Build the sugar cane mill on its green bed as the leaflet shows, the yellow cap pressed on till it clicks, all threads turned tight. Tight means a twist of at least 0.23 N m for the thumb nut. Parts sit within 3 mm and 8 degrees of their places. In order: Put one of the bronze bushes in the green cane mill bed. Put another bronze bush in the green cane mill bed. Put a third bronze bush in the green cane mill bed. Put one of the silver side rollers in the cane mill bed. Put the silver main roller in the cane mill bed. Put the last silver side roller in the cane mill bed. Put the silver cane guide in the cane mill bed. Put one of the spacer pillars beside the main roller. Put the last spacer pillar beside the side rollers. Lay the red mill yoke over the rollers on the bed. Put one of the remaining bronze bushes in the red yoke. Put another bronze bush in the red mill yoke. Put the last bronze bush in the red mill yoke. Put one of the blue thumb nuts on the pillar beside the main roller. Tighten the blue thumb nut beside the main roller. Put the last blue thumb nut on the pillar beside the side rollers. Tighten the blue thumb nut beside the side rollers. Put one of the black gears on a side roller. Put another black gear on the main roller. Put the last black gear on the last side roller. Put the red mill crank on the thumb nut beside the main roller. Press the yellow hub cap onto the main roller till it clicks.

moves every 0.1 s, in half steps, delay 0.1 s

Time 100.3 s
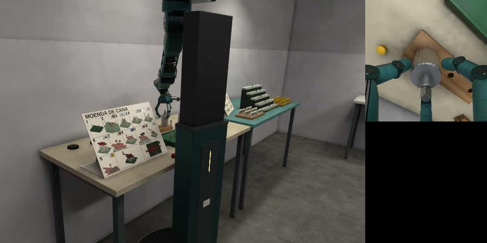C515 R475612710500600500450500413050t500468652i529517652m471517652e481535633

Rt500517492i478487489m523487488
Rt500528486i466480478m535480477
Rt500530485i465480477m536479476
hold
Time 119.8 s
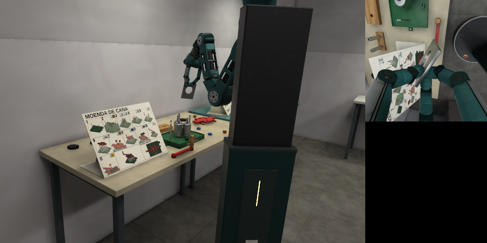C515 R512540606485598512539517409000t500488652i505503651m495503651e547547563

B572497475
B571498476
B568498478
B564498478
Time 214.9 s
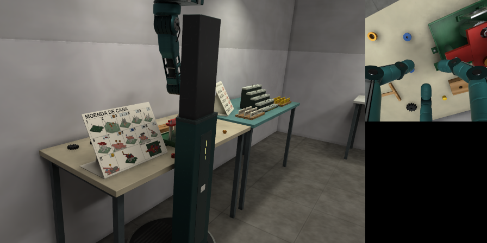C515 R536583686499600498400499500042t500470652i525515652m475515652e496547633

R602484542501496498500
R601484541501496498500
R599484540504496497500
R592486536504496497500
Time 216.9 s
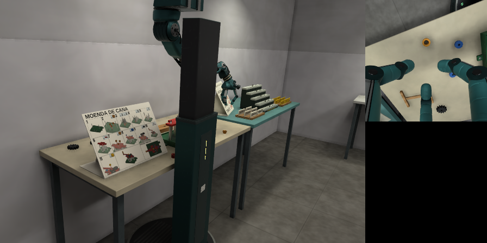C515 R580584704500600500400500495042t500470652i525515652m475515652e522532652

R500548500e498544499
R500542500e498544499
R500542500e498544499
R500542500e498544499
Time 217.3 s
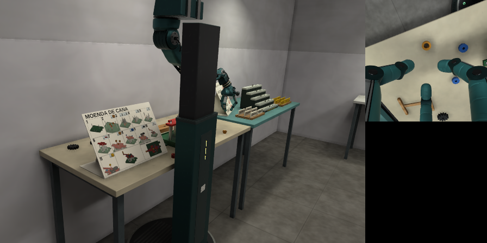C515 R580595704500600500400500495042t500470652i525515652m475515652e522541652

R500544500e498544499
R500544500e498544499
R500542500e498544499
R500542500e498544499
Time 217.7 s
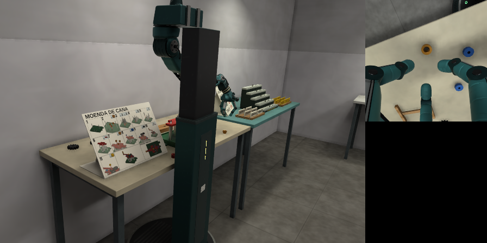C515 R580603704500600500400500495042t500470652i525515652m475515652e522551652

R500544500e498544499
R500542500e498544499
R500542500e498544499
R500542500e498544499
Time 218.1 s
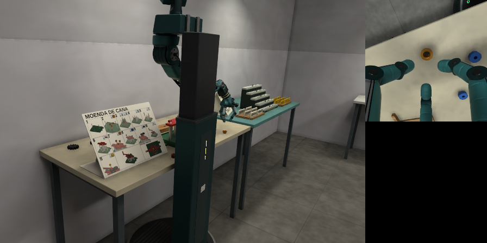C515 R580613704500600500400500495042t500470652i525515652m475515652e522560652

R500538500e500544500
R500526500e500538500
R500512500
hold
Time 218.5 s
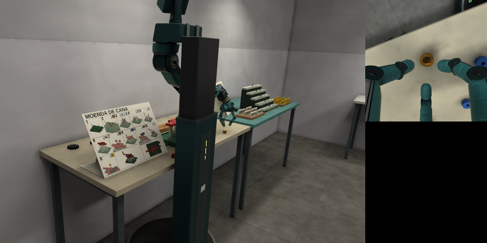C515 R580620704500600500400500495042t500470652i525515652m475515652e522569652

hold
hold
R498504499
R497514496501498498500
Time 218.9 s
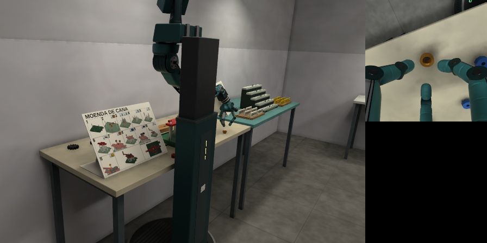C515 R580620704500600500400500495042t500470652i525515652m475515652e522569652

R497524496
R497530496
R499532497
R501532498
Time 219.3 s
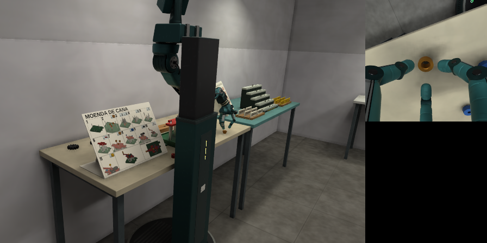C515 R580625704500600500400500494042t500470652i525515652m475515652e521571651

R500532500
R500526500
R500518500
R500510500
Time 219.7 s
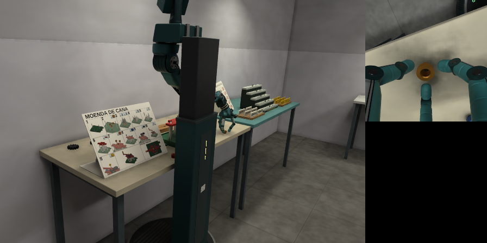C515 R580631704500600500400500495042t500470652i525515652m475515652e521571651

hold
hold
hold
R500498500498500499500t500505500i496498500m504498500
R501496503t500511500i491495500m509495500
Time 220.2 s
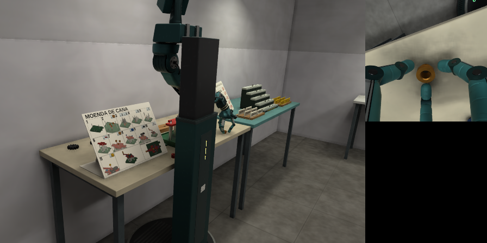C515 R580632704501600500400501495042t500470652i525515652m475515652e521571651

Rt500511500i491495500m509495500
R500500500t500507498i491495497m509495497
R499502497499500502500t500515492i480488488m520489488
Rt500519489i475486484m524486484
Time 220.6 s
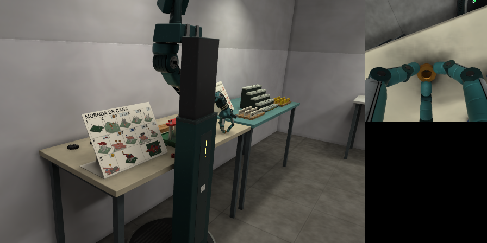C515 R580632704501600500400501494025t500480652i518511652m482510652e521571652

Rt500519490
R500498500t500519490i475486484m524486485
R499492502
R496484503500498500500
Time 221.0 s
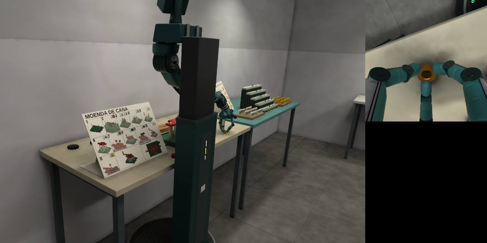C515 R580632704500600499400500495023t500481651i518510651m483510651e521570652

R486476506500496500500
R474470511500492500500
R467470517500490500500
R464474517500490500500
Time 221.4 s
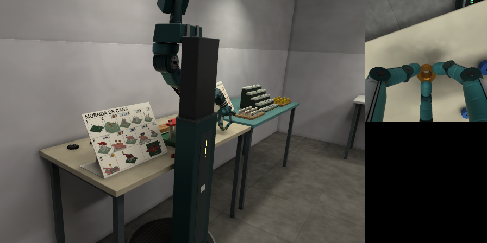C515 R577626706500600500400500490023t500481651i518510651m483510651e520572652

R462478516500490500500
R464480517500488500500
R467482517500490500500
R473486513499492502500
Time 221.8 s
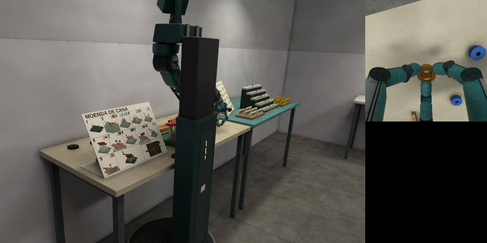C515 R569622709501600500402501482023t500481651i518510651m483510651e515574652

R483492507
hold
R500500500
hold
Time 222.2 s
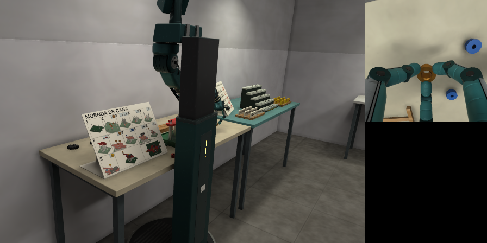C515 R566620711500600499402500480023t500481651i518510651m483510651e514574653

B500500501
B498500507
B493500518
B488500531
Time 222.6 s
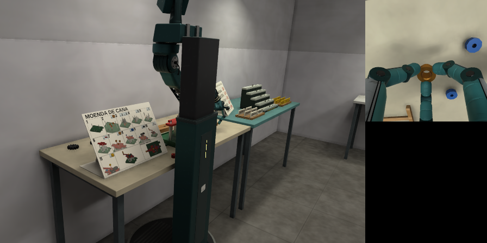C515 R565620711500600499402500479023t500481651i518510651m483510651e514574653

R501500498 B484499543
B480499554
R497500501 B476499563
B473498570
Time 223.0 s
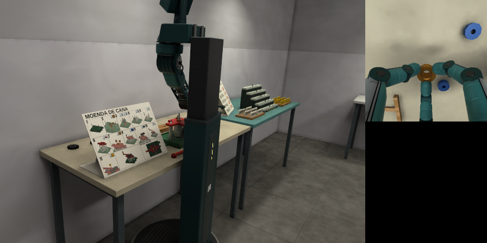C515 R556620715500600499405500468023t500481651i518510651m483510651e512574651

B472498576
B471498578
B471498578
B471498577
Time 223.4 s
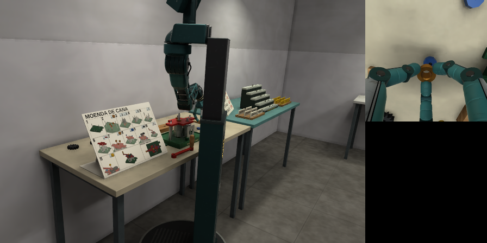C515 R536620720500600499416500446022t500481651i517510651m483510651e509574648

B472498573
Ri475485484 B474498568
B477498559
B481499549
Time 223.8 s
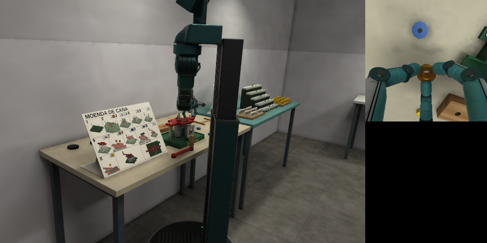C515 R518620720500600499429500429022t500481651i517510651m483510651e507574643

Rt500520489i475485483m524486484 B486499537
R500500500i474484482m525485484 B490499526
Rt500521489i473484482m526485483 B495499514
R502498499t500521488i473483481 B495499503
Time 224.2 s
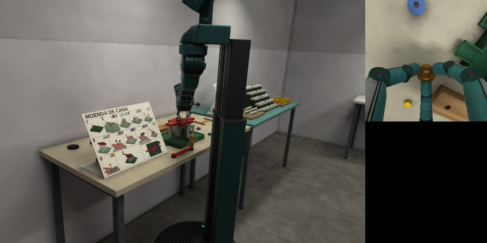C515 R510620719501600499437500422022t500481651i517510651m483510651e506574641

Rt500522488i472483480m527484482 B489500497
Ri472483479m528484481 B477500495
R507500501t500523487i471482479 B466500493
Ri471482479m529483480 B455500492
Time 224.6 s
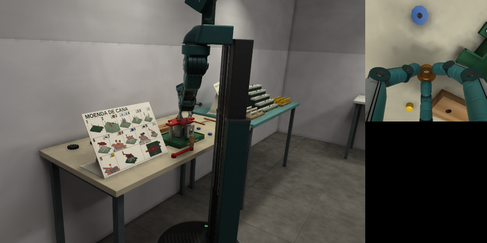C515 R514620719501600499437500423022t500481651i517510651m483510651e511574642

Rt500524486i470482478m529483479 B447500490
Ri470481477m530482478 B440500489
Rt500525485i469481476 B435501488
Ri468481476m531482477 B432501488
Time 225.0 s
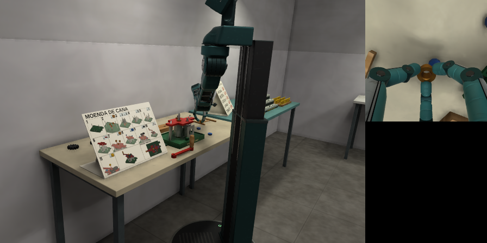C515 R544620723501600499435500424022t500481651i517510651m483510651e534574645

Rt500526484i468481475m532481476 B432501489
Ri467480474m532481475 B434501490
B439500490
B445500492
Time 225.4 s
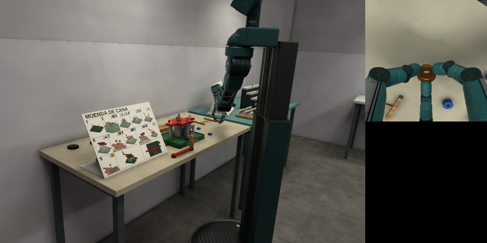C515 R577620726500600499432500427022t500481651i517510651m483510651e565574648

B452500492
B461500493
B472500495
B484500497
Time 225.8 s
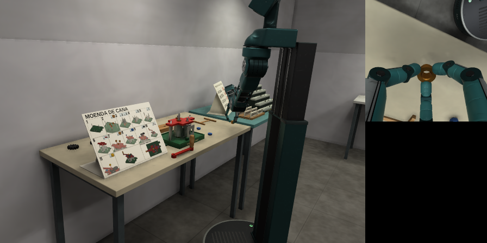C515 R597620728500600499431500428022t500481651i517510651m483510651e587574650

hold
hold
hold
hold
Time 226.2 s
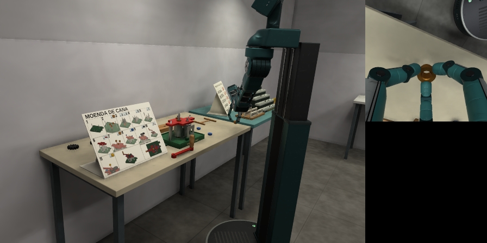C515 R602620728500600499430500428022t500481651i517510651m483510651e592574651

hold
hold
hold
hold
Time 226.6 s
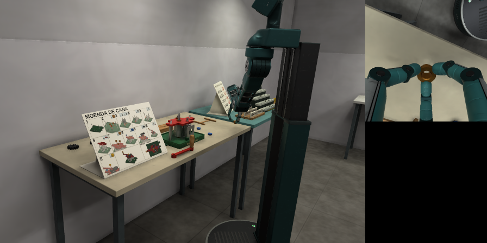C515 R602620728500600499430500428022t500481651i517510651m483510651e591574651

R494496497500498500500
R486492491500494500500
R474486482500490500500
R460480472500486500500
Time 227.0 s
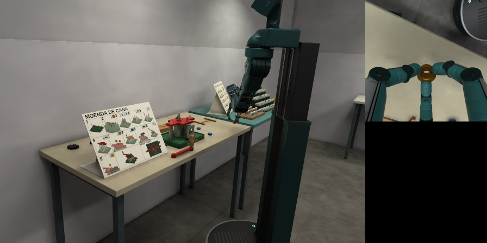C515 R600619727501600499432500426022t500481651i517510651m483510651e591575650

R442472461500478500500
R431466453500474500500
R424462448500472500500
R420462445500470500500
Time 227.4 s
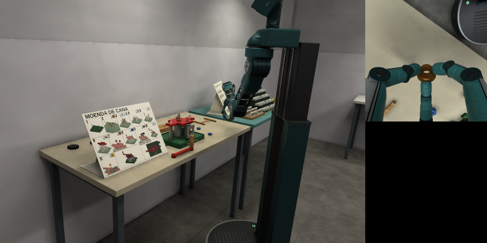C515 R587613718501600500445501416022t500481651i517510651m483510651e587580644

R418460444501468502500
R419460446501468502500
R420460445500468500500
R418460444498470501500
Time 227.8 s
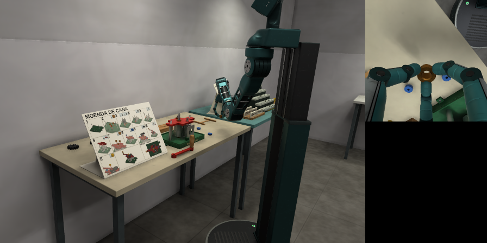C515 R572606708500600502463502407022t500481651i517510651m483510651e580584637

R418460444498470501500
R419460446500468500500
R420460445500468500500
R419460443500470500500
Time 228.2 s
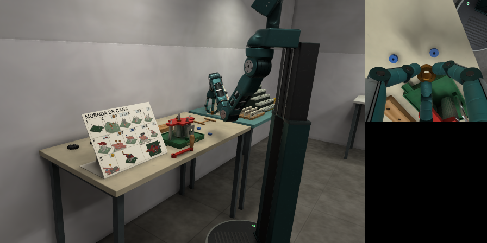C515 R553596694500600503488503401022t500481651i517510651m483510651e573585633

R418460444498470501500
R418462444498468501500
R418464444501468502500
R420466443501468502500
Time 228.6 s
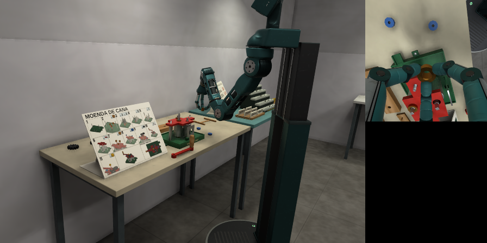C515 R536588682500600503511503401022t500481651i517510651m483510651e564583631

R427474444498472501500
R439486451497476499500
R468506465495486498500
R492518481495496498500
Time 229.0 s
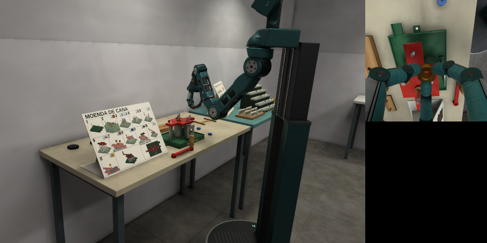C515 R522584671500600502530502405022t500481651i517510651m483510651e555581627

R503516494
R504506498
hold
hold
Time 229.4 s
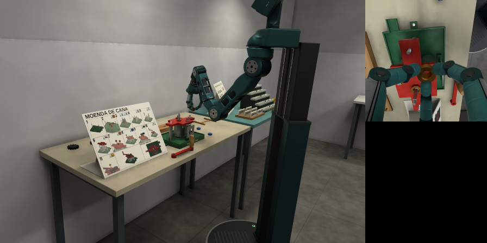C515 R522586670500600500531500405022t500481651i517510651m483510651e555582626

R495502496
R489504488
R480508476
R473510467
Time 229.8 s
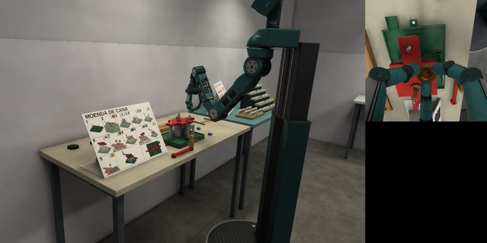C515 R521587668500600500531500405022t500481651i517510651m483510651e555582625

R471512459
R473512458
R480516468
R487518480
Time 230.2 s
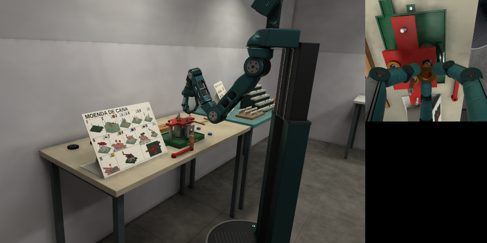C515 R514590660500600500531500405022t500481651i517510651m483510651e553584619

R495522491498500501500
R498524496
R500526500
R500526500
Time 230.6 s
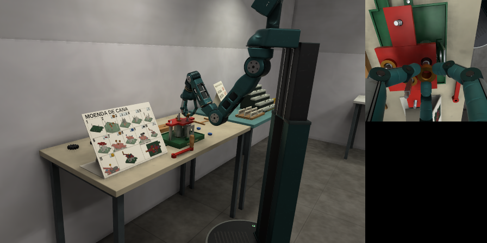C515 R513594658500600500531500405022t500481651i517510651m483510651e555586616

R500528500
R500528500
R502524499
R500516500
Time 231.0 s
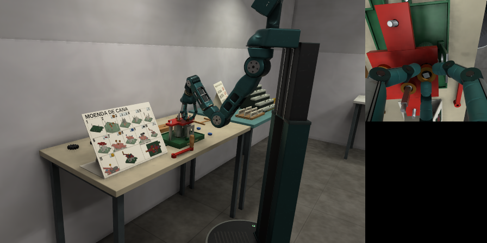C515 R513601658500600500531500405022t500481651i517510651m483510651e558588614

R500508500
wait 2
Rt500514493i481489489m518489489
R500500500t500500501i499500500m501500500
Rt500499500i501500500m499500500
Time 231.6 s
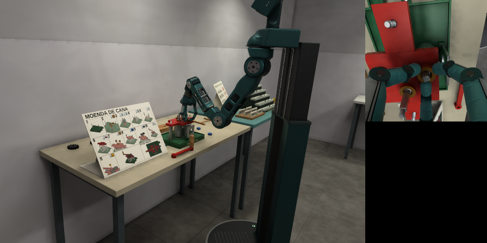C515 R513602658500600500531500405022t500481651i517510651m483510651e559589613

R500498500t500499500i501501500m499500500
R500488504t500498499i501501499m499501499
R502474512t500498499i501501499m499501499
R506458528500502500500t500493500i506503500m494503500
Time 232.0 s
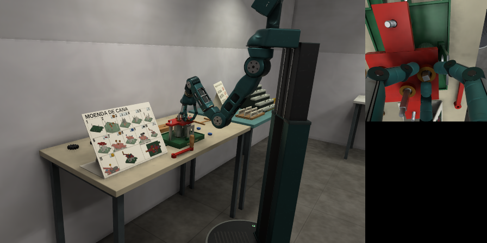C515 R513601658500600500531500405028t500478651i520511651m481511651e558588614

R510448547500504500500t500493501i506503501m494503501
R519456569497506499500
R526472586497508499500t500497501i502501501m497501501
R532492594500508500500i501501501
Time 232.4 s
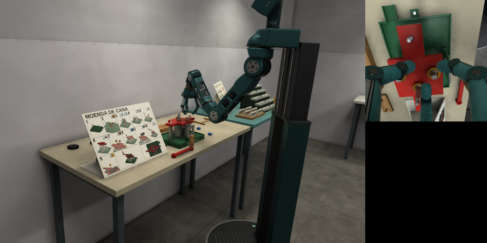C515 R516592668500600499528499404040t500472652i525514651m475514651e554583623

R535510595500508500500
R535528590500508500500
R534542584503508501500
R531554579503506501500
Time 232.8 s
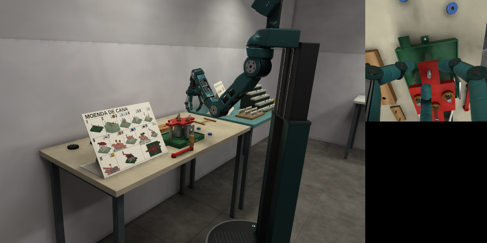C515 R522592685500600498523498403043t500470652i526515652m474515652e558579633

R530562572503506501500
R531568570503506501500
R531572565503506501500
R529574562503506501500
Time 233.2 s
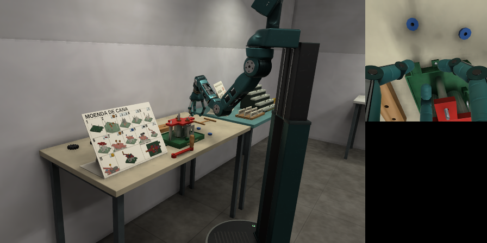C515 R529606704500600498518498402043t500470652i526515652m474515652e563578638

R527578558
R522576545504504500500
R515570533
R507558517
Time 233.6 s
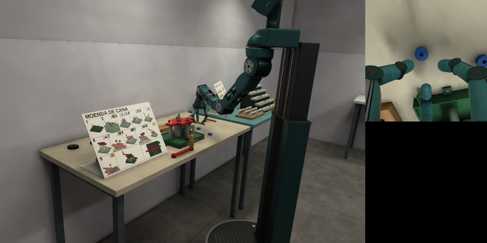C515 R535622716500600498514498401043t500470652i526515652m474515652e567577641

R503546505
R499534498
R499520498
R499510498
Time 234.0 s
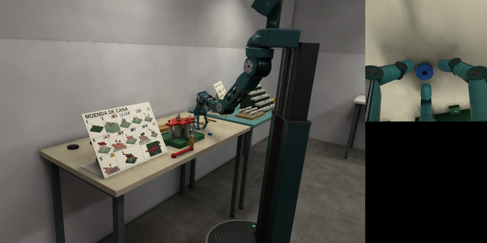C515 R536632718500600499514499401043t500470652i526515652m474515652e568577642

R500504500
hold
hold
R498498501t500505500i495497500m504498500
R497498504t500511500i490494500m509495500
